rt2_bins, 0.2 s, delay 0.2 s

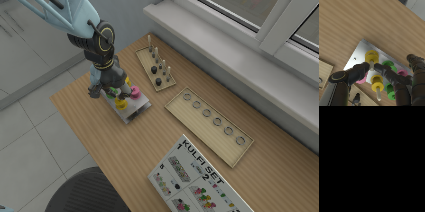R 569 -165 141, -4 2 -100, 7 100 2, 7, tips 0 -17 175, 30 95 176, 0 14 178, -30 103 173. Base. Camera 304 -419 689, 42 13 -90, 26 -97 -2

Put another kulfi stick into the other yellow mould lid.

0 128 128 128 128 128 128 255 128 127 129 128 128 128 128 131 129 128 127 129 128 128 128
